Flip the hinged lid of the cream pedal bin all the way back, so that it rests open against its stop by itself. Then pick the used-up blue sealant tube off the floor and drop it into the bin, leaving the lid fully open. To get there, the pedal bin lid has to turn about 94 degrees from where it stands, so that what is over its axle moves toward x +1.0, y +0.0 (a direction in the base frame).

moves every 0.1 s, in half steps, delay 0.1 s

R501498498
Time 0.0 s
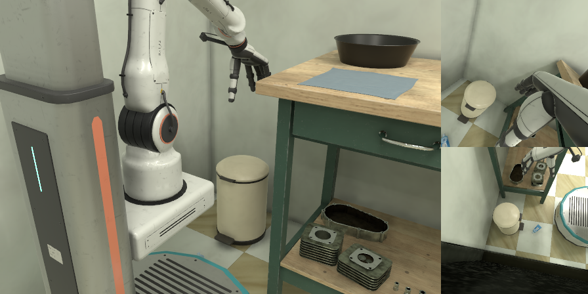C523 R521591596499600500557500582136t521485675i530648677m506649678r482650673l460647646e462489480

R496514498502500501500
R491538500505498503500
R484564501508496502500
R478584500511494501500
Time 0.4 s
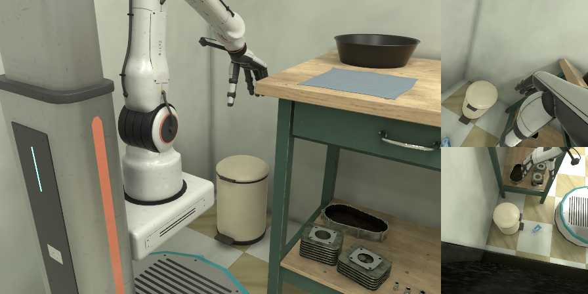C523 R520597596498600503556499583136t521484675i530649677m506649678r482650673l460647646e463489481

R473596500511494501500
R471604499511496501500
R470604501513498500500
R470602498512498499500
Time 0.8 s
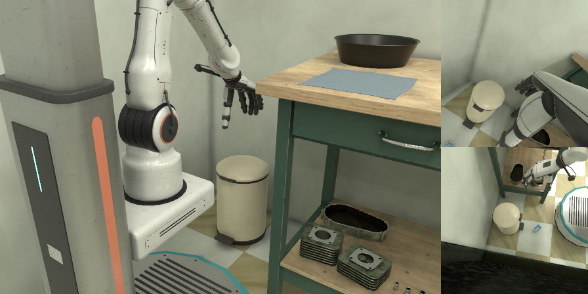C523 R514618597498600510553493584136t521484675i530649677m506649678r482650673l460647646e466490488

R470604498511500496500
R469604500512502495500
R467604499512502495500
R465604498509502496500
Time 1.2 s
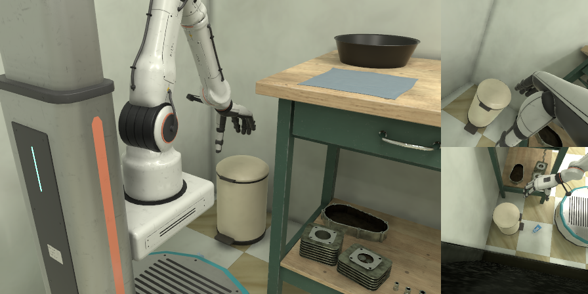C523 R508641598501598518553485583136t521484675i530649677m506649678r482650673l460647646e472496502

R464604500508502493500
R464602500509502491500
R463602497509502491500
R463604497509502491500
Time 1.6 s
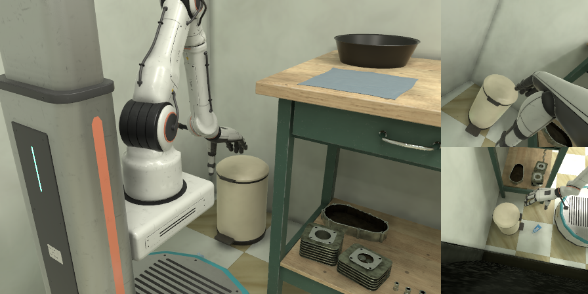C523 R501664598507597524553477581136t521484675i530649677m506649678r482650673l460647646e475508524

R463602497509502491500
R464604495507502490500
R464602495508502488500
R464604495511504488500
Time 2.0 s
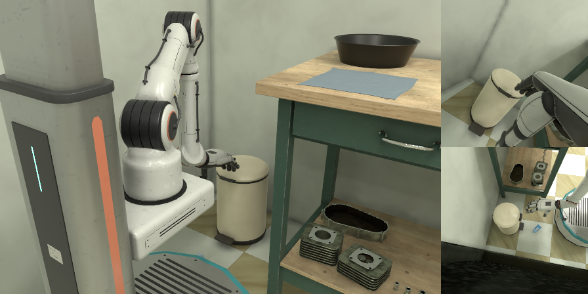C523 R495684598513595528553469579136t521484675i530649677m506649678r482650673l460647646e472530544

R466602496513504488500
R464604495513502488500
R466604496513502488500
R467604495513502488500
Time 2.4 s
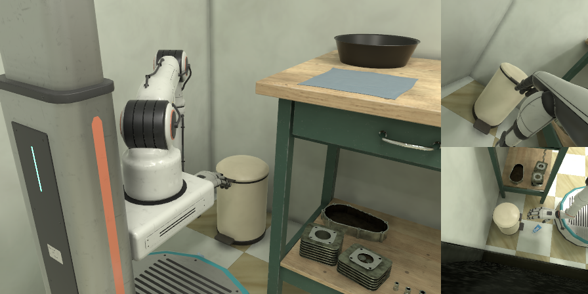C523 R487709598524590537551456574136t521484675i530649677m506649678r482650673l460647646e461560558

R469598495514502489500
R470590494513500491500
R476574495511500492500
R484552496508500493500
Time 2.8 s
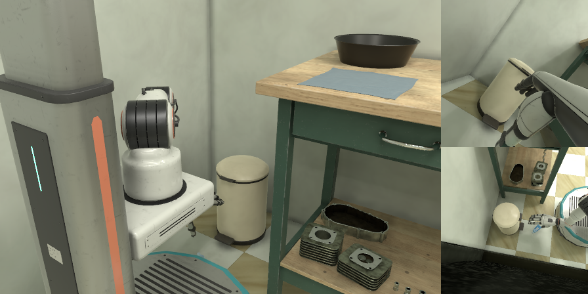C523 R480730597531584545548446569136t521484675i530649677m506649678r482650673l460647646e449590558

R489530499
R496510500502500501500
hold
hold
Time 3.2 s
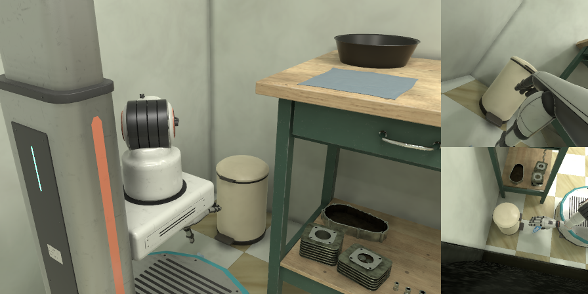C523 R479736597533582547547442567136t521484675i530649677m506649678r482650673l460647646e444600555

hold
hold
hold
R500496500
hold
